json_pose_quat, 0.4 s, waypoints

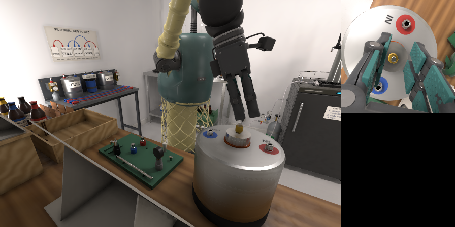R 862 -245 1090, 24 27 -93, 77 -64 1, 30. Camera 1137 -520 1219, -88 28 -38, 31 95 -1
{"arm": {"position": [0.862, -0.245, 1.090], "rotation": [0.072, -0.889, -0.421, -0.166], "gripper": 0.030}}

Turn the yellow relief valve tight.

{"arm": {"position": [0.860, -0.246, 1.099], "rotation": [0.079, -0.772, -0.621, -0.109]}}
